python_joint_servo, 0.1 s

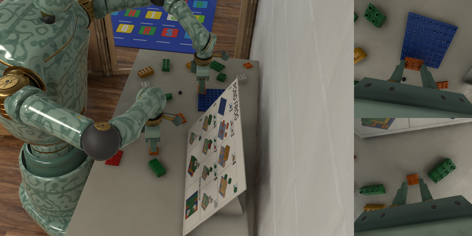R joints 109 27 -111 112 -118 84 -133, 456 -91 779, 0 -1 -100, 24 -97 1, 30. L joints 103 41 -101 90 116 -93 87, 573 228 792, 0 -1 -100, 17 -99 1, 41. Torso joints 199. Base. Camera 705 -922 1790, -14 69 -71, 98 20 0
right.servo_j([1.898, 0.464, -1.939, 1.947, -2.065, 1.473, -2.330])
right.gripper.move(0.030)
left.servo_j([1.798, 0.713, -1.758, 1.569, 2.033, -1.621, 1.514])
left.gripper.move(0.041)
torso.move(0.199)
base.move(0.000, 0.000, 0.000)

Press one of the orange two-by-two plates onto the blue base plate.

left.servo_j([1.771, 0.700, -1.756, 1.549, 2.001, -1.598, 1.496])
left.gripper.move(0.031)
